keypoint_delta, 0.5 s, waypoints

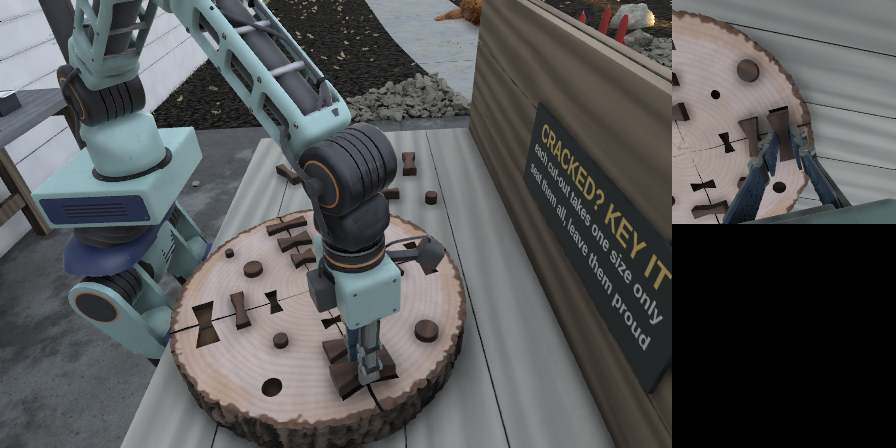R -4 466 337, 0 100 1, 38 1 -93, 21. Base. Camera 574, -5 59 80, 100 8 0

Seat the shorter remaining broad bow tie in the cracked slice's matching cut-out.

R503513502508500481492499519 B500500500
